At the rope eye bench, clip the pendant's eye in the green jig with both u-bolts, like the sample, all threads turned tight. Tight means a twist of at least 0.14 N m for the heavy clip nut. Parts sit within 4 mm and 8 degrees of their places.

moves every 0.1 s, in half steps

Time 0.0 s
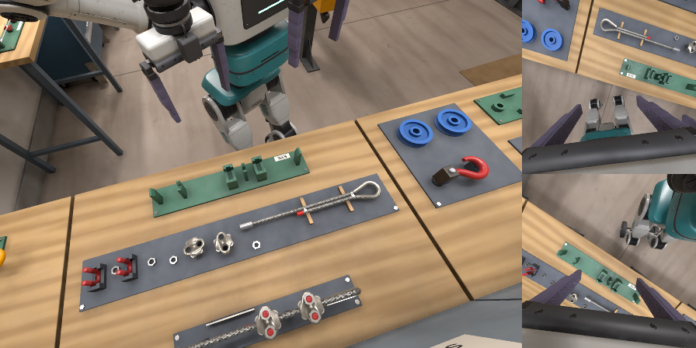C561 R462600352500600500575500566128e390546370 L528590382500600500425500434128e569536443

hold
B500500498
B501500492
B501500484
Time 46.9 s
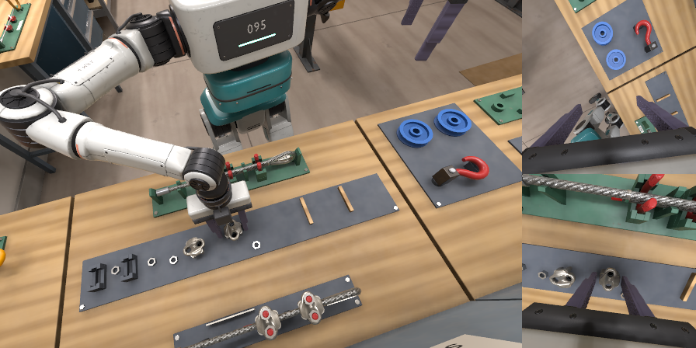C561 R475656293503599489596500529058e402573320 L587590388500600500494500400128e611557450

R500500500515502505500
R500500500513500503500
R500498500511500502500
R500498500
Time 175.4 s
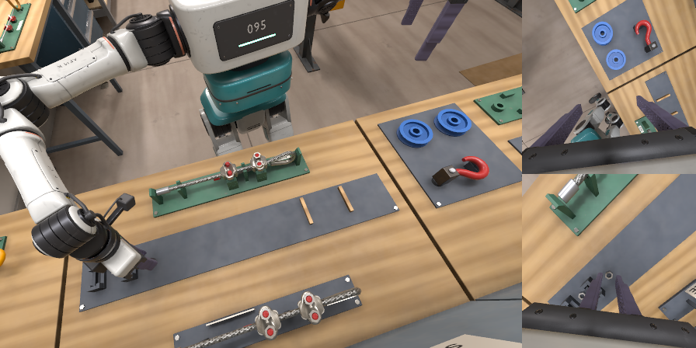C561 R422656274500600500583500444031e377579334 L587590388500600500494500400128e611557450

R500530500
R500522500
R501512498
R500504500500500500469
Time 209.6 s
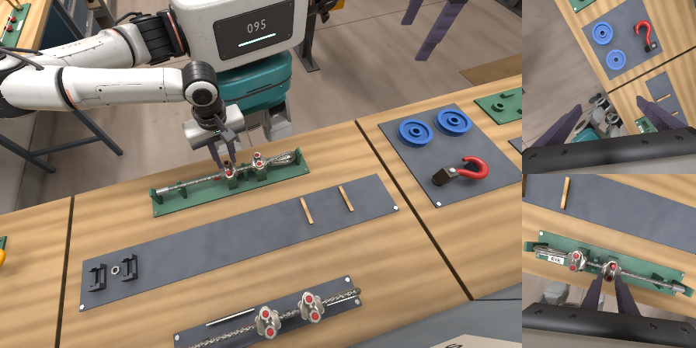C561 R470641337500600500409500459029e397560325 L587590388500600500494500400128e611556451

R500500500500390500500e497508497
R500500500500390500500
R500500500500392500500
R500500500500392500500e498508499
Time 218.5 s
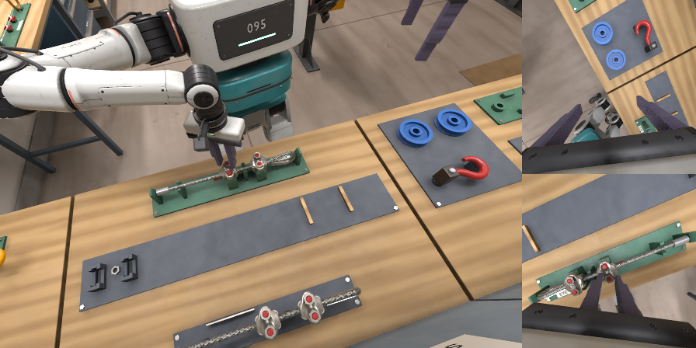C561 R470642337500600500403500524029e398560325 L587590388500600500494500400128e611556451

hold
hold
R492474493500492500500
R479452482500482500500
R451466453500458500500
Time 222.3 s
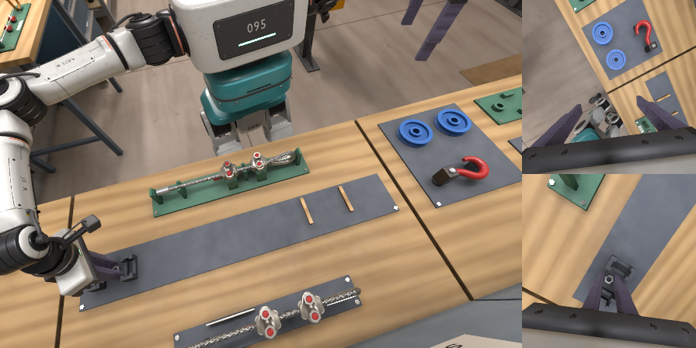C561 R399661269500600500563500422025e373580338 L587590388500600500494500400128e611556451

Re502490501
hold
hold
hold
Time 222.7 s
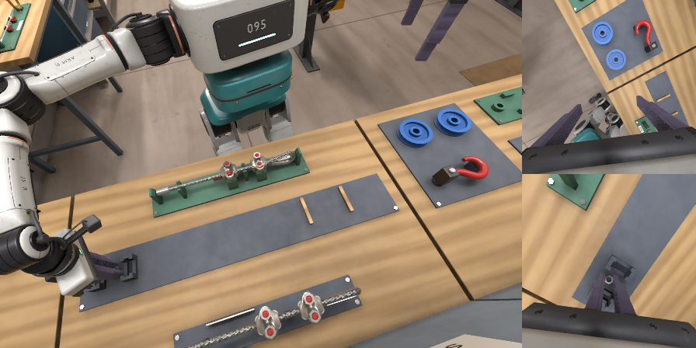C561 R399661269500600500563500423019e373579338 L587590388500600500494500400128e611556451

hold
hold
hold
R500468500
R500434500
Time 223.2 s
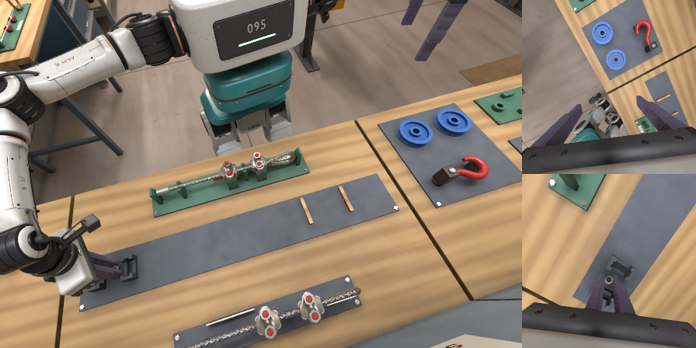C561 R399658269500600500563500423019e373579338 L587590388500600500494500400128e611556451

R500402500
R505386504500498500500
R523392520500484500500
R547412538502468501500
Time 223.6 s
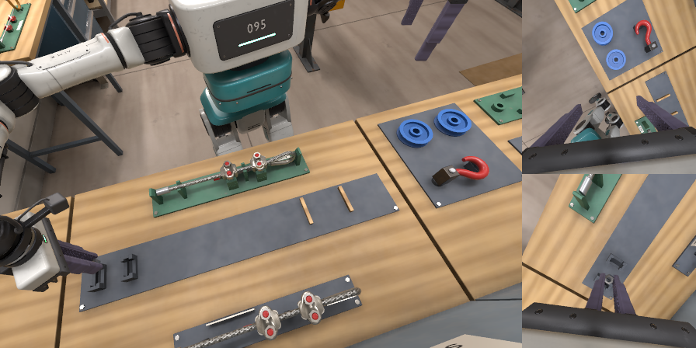C561 R401635271501600499567499426019e372575340 L587590388500600500494500400128e611556451

R574450558502452501500
R592484574502440501500
R600500581501434498500
R603504583501432498500e507488495
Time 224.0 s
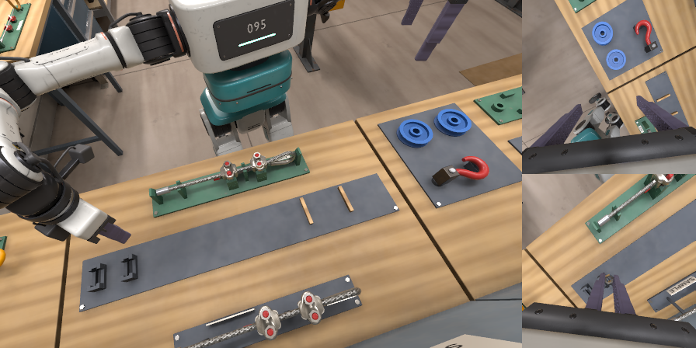C561 R420628286499600499592500461019e371574341 L587590388500600500494500400128e611556450

R605502583503432500500
R605500583503434500500
R604504582503434497500
R603504583503432497500
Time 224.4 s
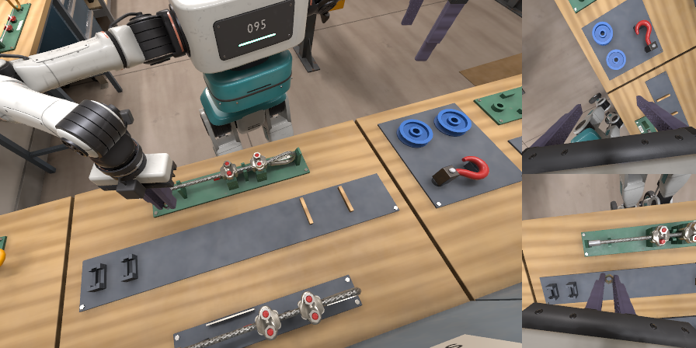C561 R443629303499600499599501511019e376570337 L587590388500600500494500400128e611556450

R603502583504434498500e554466462
R598502579503436500500e564464460
R587502570501442498500e565470464
R577502561503452497500e563476470
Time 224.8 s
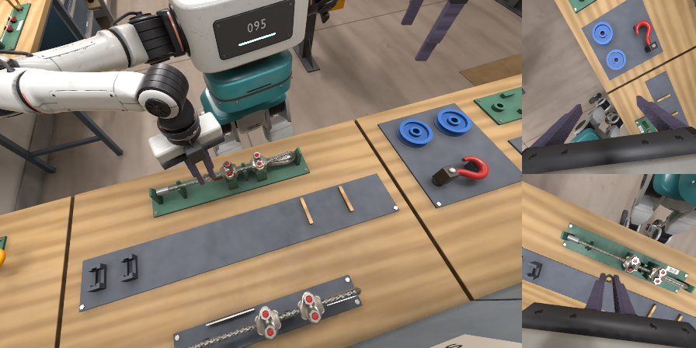C561 R463629320499600499583502556019e389563328 L588590388500600500494500400128e611556451

R562504548503462497500e555482476
R545508536501472498500
R524512521501484498500
R508516507
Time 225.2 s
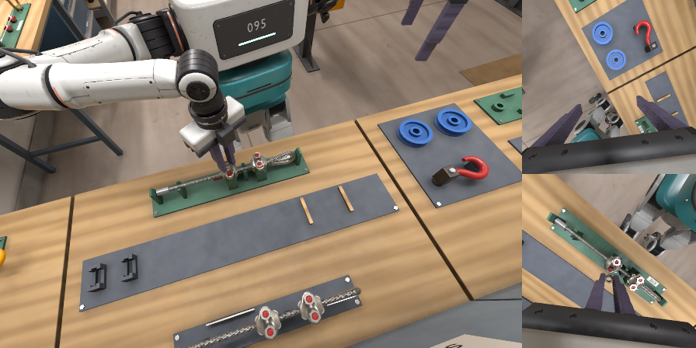C561 R474630328500600500569501572019e399560324 L588590388500600500494500400128e611556451

R502516501
R500512500
R500506500
hold
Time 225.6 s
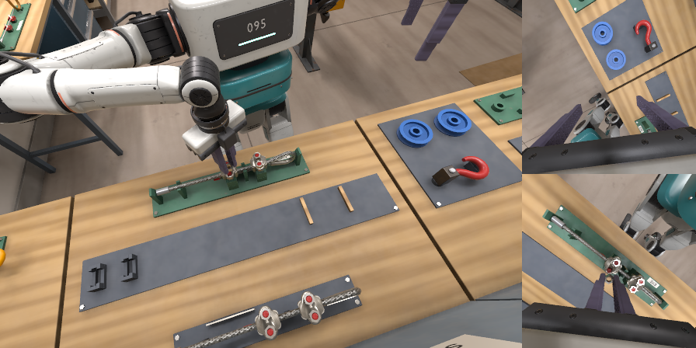C561 R474633328500600500569500573019e399561324 L587590388500600500494500400128e611556451

hold
R495516503
R488532508
R491534508
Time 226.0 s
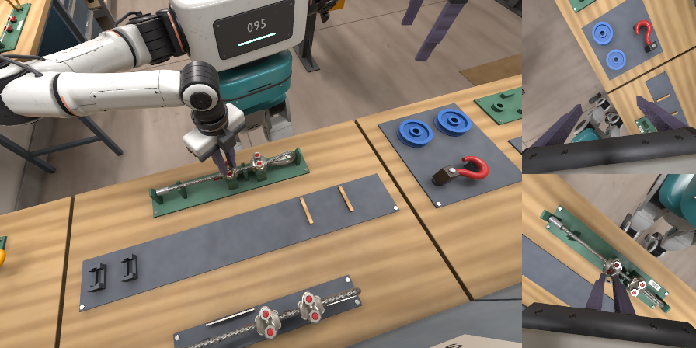C561 R473635329500600500569500573019e398563323 L588590388500600500494500400128e611556451

R495526503
R499512502
hold
hold
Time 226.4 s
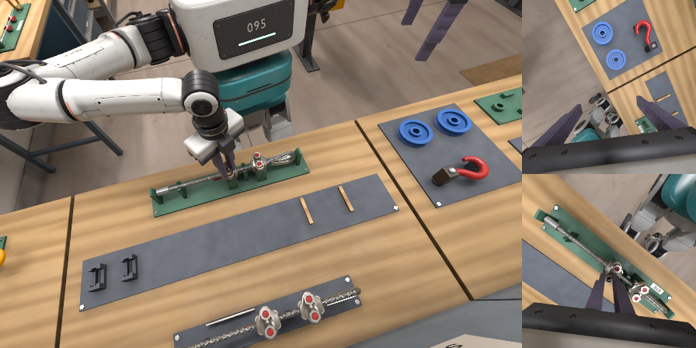C561 R472640330500600500569500573019e397565323 L587590388500600500494500400128e611556451

R500500500
hold
R500504500
R500508500
R500508500
R500508500
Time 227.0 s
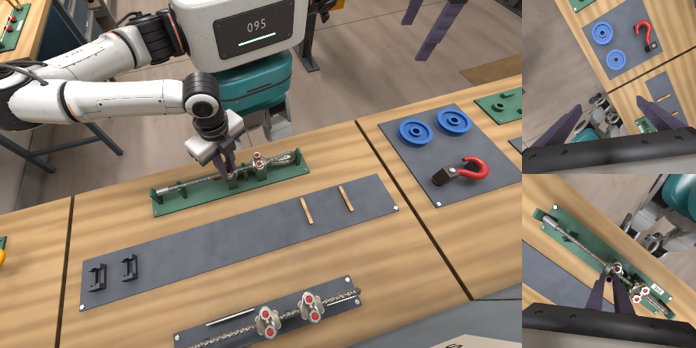C561 R472641330500600500569500573019e397565323 L587590388500600500494500400128e611556451

hold
R500500500
hold
hold
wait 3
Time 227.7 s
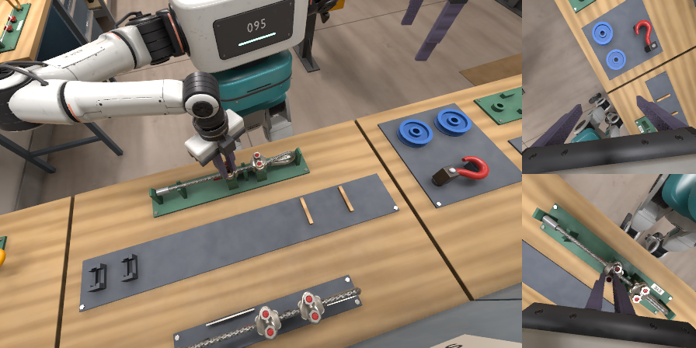C561 R472641330500600500569500573019e398565323 L587590388500600500494500400128e611556451

R500500500500546500500
R500500500500592500500
R500502500502606501500e502490501
R500502500501608498500
